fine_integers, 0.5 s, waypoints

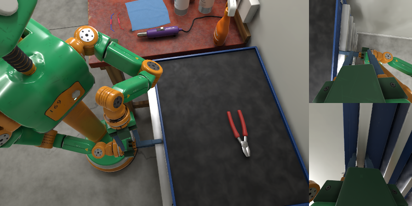R 407 106 64, 72 70 0, 0 0 -100, 24. L 352 26 179, 27 -18 -94, -55 -84 1, 43. Camera 514 -20 855, -26 29 -92, 80 61 -3
40686,10590,6404,-14773,6217,-6232,2364,35216,2580,17853,28791,-8542,4841,4291

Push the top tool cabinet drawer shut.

40771,10400,6372,-14845,6183,-6290,4764,35221,2392,17752,28798,-8545,4825,4291
